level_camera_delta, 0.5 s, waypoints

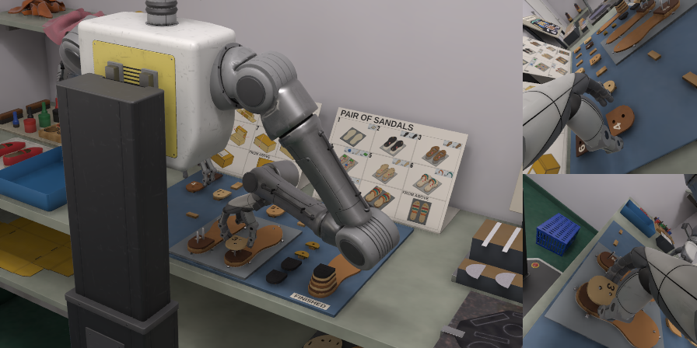R -37 914 1625, 0 100 2, -84 -1 54, 49, tips 13 17 134, 26 82 135, 7 82 135, -11 46 60. L -186 941 2065, 0 100 0, -85 0 53, 71, tips 11 -7 134, 26 -94 136, 7 -95 136, -11 -43 71. Base. Camera 989, 1 41 91, 100 -3 0

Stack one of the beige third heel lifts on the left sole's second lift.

R500524499500500500485t500523496i499489498m499489497r500499500 L500500500500500500501t500501501i500500500m500500500r500500500 B500500500
